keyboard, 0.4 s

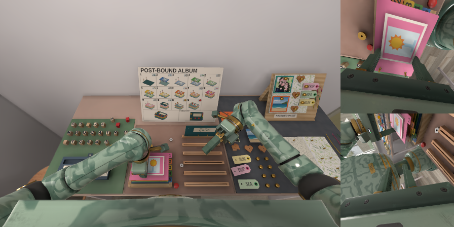R 134 500 193, -74 34 -58, 29 94 17, 26. L -103 588 164, -2 100 -1, 0 -1 -100, 75. Base. Head 0 54. Camera 1472, 0 81 58, 100 0 0

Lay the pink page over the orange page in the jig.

L> f2 x15
